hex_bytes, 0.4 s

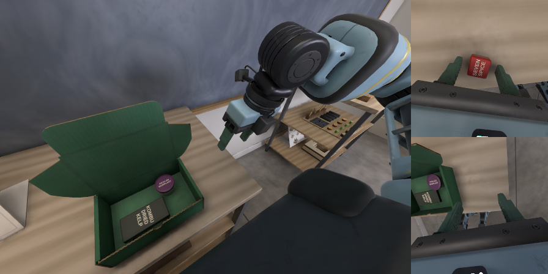R 75 250 258, -24 96 13, 83 13 55, 70. L -469 401 -85, -4 98 21, 98 0 20, 66. Base. Camera 431, 0 68 74, 100 0 0

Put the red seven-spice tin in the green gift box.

8008008008008008005D07EC80085E800800800665800800800
